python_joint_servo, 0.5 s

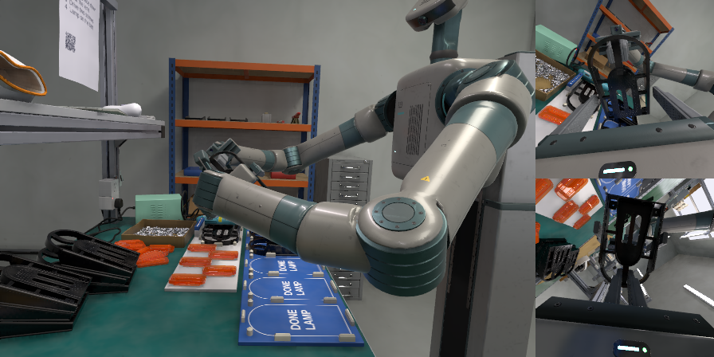R joints 56 35 -59 89 -39 51 -31, 631 4 241, -7 100 -6, -71 0 71, 13. L joints 49 39 -57 95 135 -55 -31, 569 17 179, -14 -98 -15, -71 -1 71, 128. Torso joints 653. Base. Camera 531 885 328, -4 -99 -13, -100 3 4
right.servo_j([0.978, 0.617, -1.027, 1.551, -0.681, 0.893, -0.549])
right.gripper.move(0.013)
left.servo_j([0.857, 0.685, -1.003, 1.666, 2.349, -0.953, -0.533])
left.gripper.move(0.128)
torso.move(0.653)
base.move(0.000, 0.000, 0.000)

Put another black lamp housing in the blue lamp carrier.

right.gripper.move(0.000)
left.servo_j([0.877, 0.768, -0.983, 1.627, 2.405, -1.039, -0.539])
